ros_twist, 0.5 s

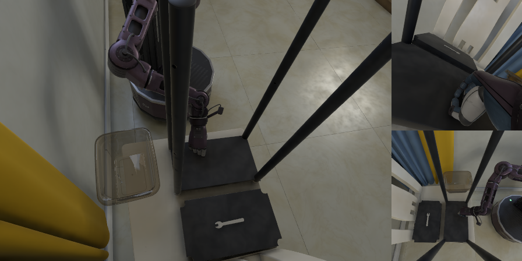R 485 -453 481, 23 -5 -97, 47 -87 15, 0, tips 15 31 90, 16 47 92, 5 36 57, -8 35 51, -18 33 46. Camera 602 -785 1234, -22 45 -86, 83 55 8

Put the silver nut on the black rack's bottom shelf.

twist: {linear: {x: 0.000, y: -0.001, z: 0.002}, angular: {x: 0.00, y: 0.00, z: 0.00}}
gripper: {position: 0.007}
thumb: {thumb_x: 0.000, thumb_y: -0.010, thumb_z: 0.001}
index: {index_x: -0.002, index_y: 0.009, index_z: 0.001}
middle: {middle_x: 0.000, middle_y: 0.000, middle_z: 0.000}
ring: {ring_x: 0.000, ring_y: 0.000, ring_z: 0.000}
little: {little_x: 0.000, little_y: 0.000, little_z: 0.000}
